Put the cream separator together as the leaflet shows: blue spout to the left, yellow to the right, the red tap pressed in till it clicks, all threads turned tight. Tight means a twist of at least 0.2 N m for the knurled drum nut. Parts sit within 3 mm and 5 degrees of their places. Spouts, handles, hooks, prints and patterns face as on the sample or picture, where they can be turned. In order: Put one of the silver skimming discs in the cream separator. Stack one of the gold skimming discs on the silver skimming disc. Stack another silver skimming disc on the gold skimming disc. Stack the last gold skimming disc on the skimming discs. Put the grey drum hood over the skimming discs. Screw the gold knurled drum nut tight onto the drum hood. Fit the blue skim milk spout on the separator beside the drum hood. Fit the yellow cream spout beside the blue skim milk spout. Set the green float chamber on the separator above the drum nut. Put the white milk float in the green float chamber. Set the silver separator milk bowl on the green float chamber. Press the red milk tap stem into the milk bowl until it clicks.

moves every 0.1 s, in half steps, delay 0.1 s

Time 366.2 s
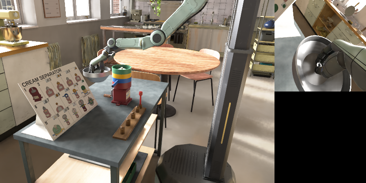C522 R430618619500600500402500481011t520540648i531570650m509571650r487552568e537547596

R512408487
R520402480
R528406473
R537414463
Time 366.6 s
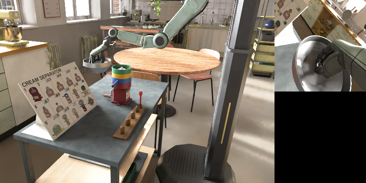C522 R433598615499600500402499481011t520540648i531570650m509571650r487552568e542551593

R545420456
R553432446499498498500
R559444440
R566456435
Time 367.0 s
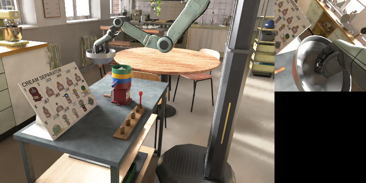C522 R444582605499600500402499481011t520540648i531570650m509571650r487552568e550557587

R569464432
R571474431499500498500
R572480429
R572484429
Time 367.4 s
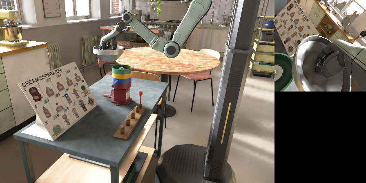C522 R459575590499600501402499481011t520540648i531570650m508571650r487552568e561563580

R570488429
R568498430
R563508439
R544520456
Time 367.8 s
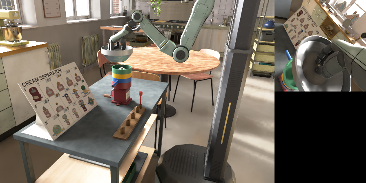C522 R474574575499600501402499481011t520540648i531570650m509571650r487552568e574567574

R523524476
R509518490
hold
hold
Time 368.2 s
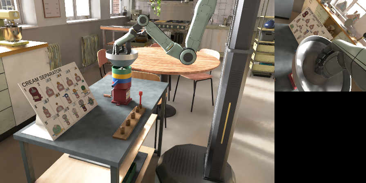C522 R479578571500600500402500481011t520540648i531570650m509571650r487552568e578568573

hold
R502504499501500502500
R499512498501500504500
R499516498
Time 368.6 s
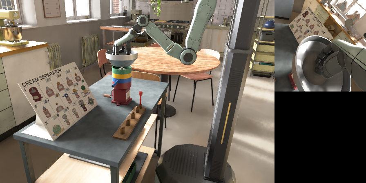C522 R479579571499600501402499481011t520540648i531570650m509571650r487552568e580569572

R500516500501500502500
R500512500
R500510500t500510497i499495498m499494497
Rt500503499i500498499m500498499
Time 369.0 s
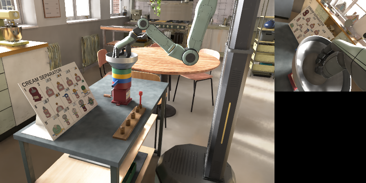C522 R479582570498600501402498481011t520540648i531570650m508571650r487552568e582569572

Rt500499500i500501500m500501500
hold
Ri500501500m500501500
Rt500499500i500501500m500501500
R500500500t500497500i500503500m500503500
Rt500493500i500508500m500508499r500499503
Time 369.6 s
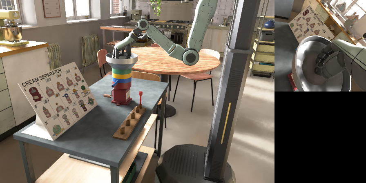C522 R478583570498600501402498481016t520537649i531572650m508573651r487552568e582569572

R500500500t500493500i500508500m500508499r500499506
R500482500t499496500r500499506
R500456500t499500500m500501500r500499506
R500428500501496502500r500498505
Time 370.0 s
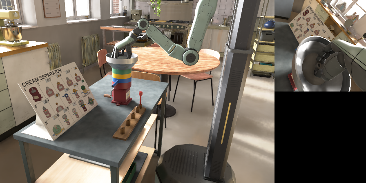C522 R478580570498600501402498481031t520531649i531580650m508581650r487551574e580569572

R502406499501488502500r500498504
R507402495501480504500r500499503
R515410488503474508500
R530434476503472508500
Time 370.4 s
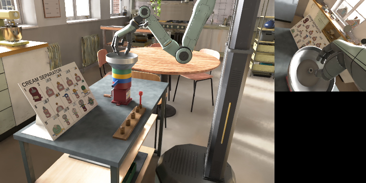C522 R479560570494600502405495470030t519532649i531581650m508581650r487548579e568566574

R544462463502472506500
R557494447503470503500
R569520438503468501500
R572538435503466497500
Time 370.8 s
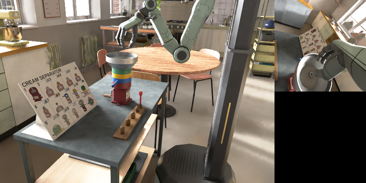C522 R490554560489599503414492450030t519532649i531581650m508581650r487549580e574567572

R568546436504466494500
R560558444504466492500
R550572452504466488500
R537586463503474490500
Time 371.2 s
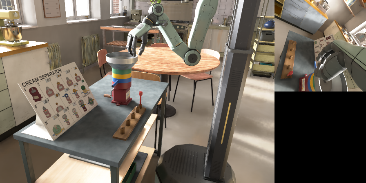C522 R504565547492600504429497429030t519532649i531581650m508581650r487549580e588570570

R525596476500484496500
R513602489500492500500
R506604498
R503604501501500502500
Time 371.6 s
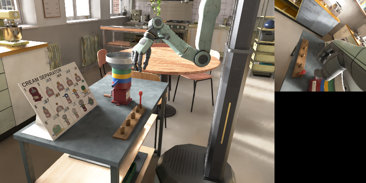C522 R509587543495600505438501422030t519532649i531581650m508581650r487549580e603570570

R500602500
R498586501501500504500
R501564502
R501534502501502502500
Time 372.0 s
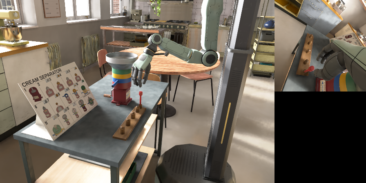C522 R509605543494600506438501422030t519532649i531581650m508581650r487549580e610569571

R501512502
hold
hold
hold
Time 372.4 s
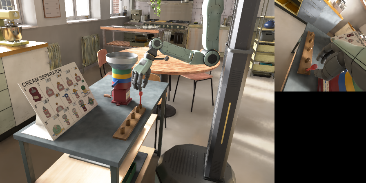C522 R509610543494600506437501422030t519532649i531581650m508581650r487549580e612569571

hold
R499512498
R499522496
R499524498
R499522498
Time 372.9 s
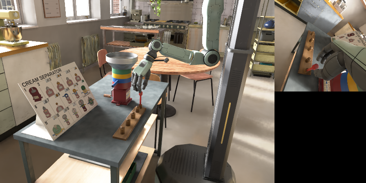C522 R509614543494600506437501422030t519532649i531581650m508581650r487549580e612569571

R499522498
R500520500
R500514500
R500510500t500502500i499497500m500499500
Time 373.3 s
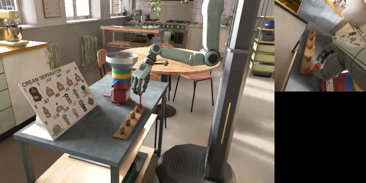C522 R508617542494600506437501422030t519532649i531581650m508581650r487549580e612569571

Rt500505500i499494500m500495500
Ri500494500
Rt500504500i500494500m500495500
Rt500504500i500494500m500495500
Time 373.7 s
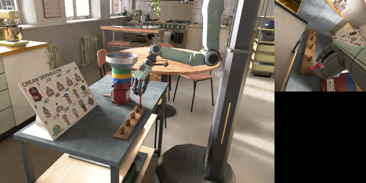C522 R508618542494600506437501422020t519536649i531575650m508576650r487549580e613569571

Rt500504500i500494500m500495500
Rt500499500i500499499m500495500
Rt500502499i500497499m500499500
Rt502517495i498491497m499494497r500500498
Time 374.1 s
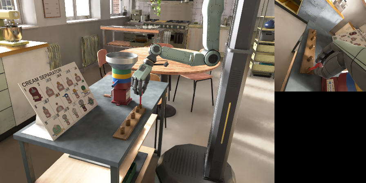C522 R508618542494600506437501422015t519536649i531571650m508571650r487549580e613569571

Rt503530489i497486495m499490494r500500496
Rt503529489i497486495m499488494
Ri498485494r500500496
Rt504528489m499487494r500500497
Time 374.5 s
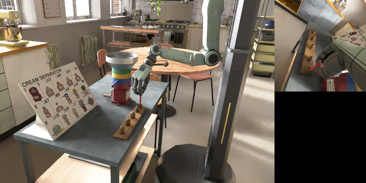C522 R509618542494600506437501422011t519540648i531569650m508571649r487549575e613569571

R500496500i497485494r500500497
R500480500r500501497
R500458500
R500438500500502500500t504527490r500501497
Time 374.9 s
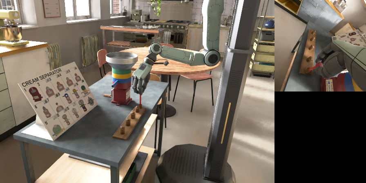C522 R509615542494600506437501422010t519541648i531569650m507571649r487549572e613569571

R498424501500506500500t504529489i497484494r500501497
R493408498500510500500t504531488i496483494m500485493r500501497
R488398496499514498500t505534485i496482493m500484492r500501498
R480394492499514498500t505537483i496480491m500482491r500501499
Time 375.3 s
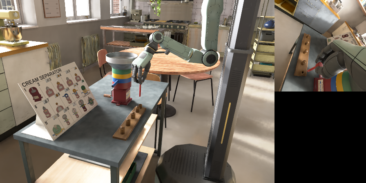C522 R508597542493600506433500426010t519541648i531569650m507571649r487551568e609569571

R473396491501514497500
R461398487501514497500
R449404483500516500500
R437414479500516500500t505534485i495483493m497483491
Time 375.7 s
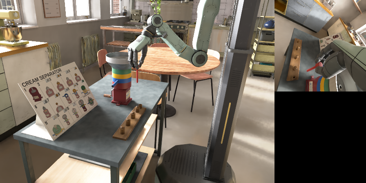C522 R499572539495600507424500435010t519541648i533568650m510571650r487551567e587570569

R427424476500514500500t505527489i495486494m498486493r500501499
R421434476499514503500t505526491i496487495
R417436482496514508500m499487494
R425432500494514513500t505528489i497485494m499486493
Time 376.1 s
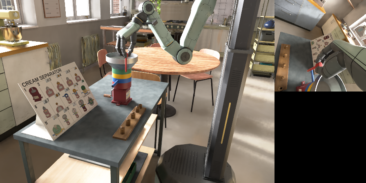C522 R484558535494600507418499443010t519540648i532569650m508571649r487552567e568566564

R442428521494514519500t505532486i496483493m499485492r500499501
R467430550495514521500t505533486i495482493m499484492
R488432573497514520500t506535484i495481492m499483491
R506440585499514515500t506536483i496480491m499482490
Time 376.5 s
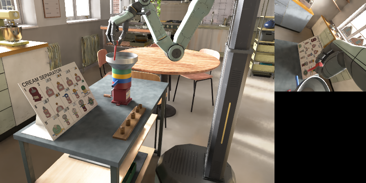C522 R473541544480598504413484453010t519541648i530569650m508571649r487551567e555561566

R517452592501514508500i496479491
R521478586501512504500t506536484
R520508578502512499500
R517544562501512497500
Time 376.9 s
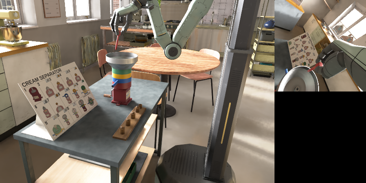C522 R477536563477597506409481462010t519541648i530569650m507571649r487551567e556561573

R510570545502512493500
R505576526502512482500
R498568511501510474500
R494550502502508476500
